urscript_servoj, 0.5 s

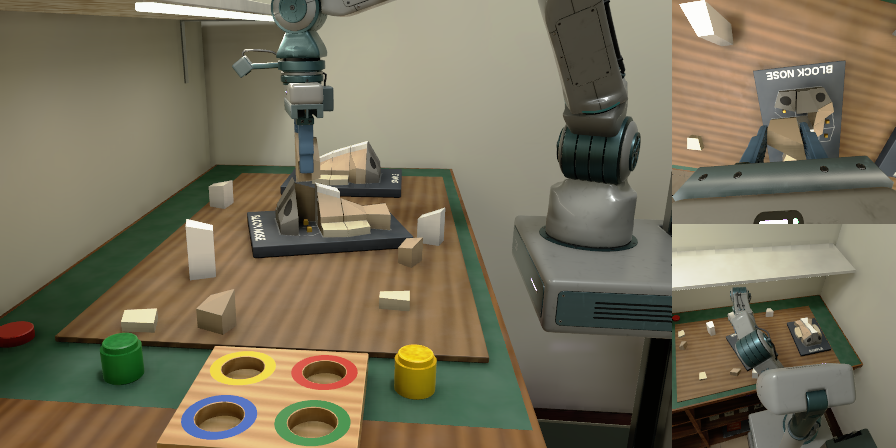R joints -62 35 -61 91 32 73 -22, 542 183 143, -1 0 -100, 29 -96 0, 44. Torso joints 390. Base. Camera 372 1103 334, 13 -95 -30, -99 -13 0
servoj([-1.0785, 0.6150, -1.0671, 1.5945, 0.5588, 1.2772, -0.3779])
rq_move(152)
set_torso([0.390])
set_base([0.000, 0.000, 0.0000])

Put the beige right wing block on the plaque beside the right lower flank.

servoj([-1.0597, 0.6433, -1.0331, 1.6309, 0.5839, 1.2167, -0.3961])
rq_move(175)
